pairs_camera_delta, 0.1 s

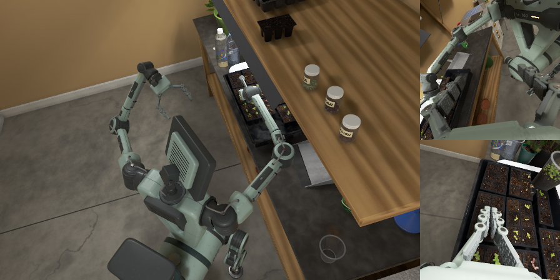R 176 -247 1685, -8 -14 99, 97 -25 5, 2. L -128 -134 1396, 64 77 -3, -77 64 -6, 116. Camera 1301, -12 -62 -77

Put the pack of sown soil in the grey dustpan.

R: position x=+0 y=-2 z=-2 grip=-2 | L: position x=+0 y=+0 z=+0
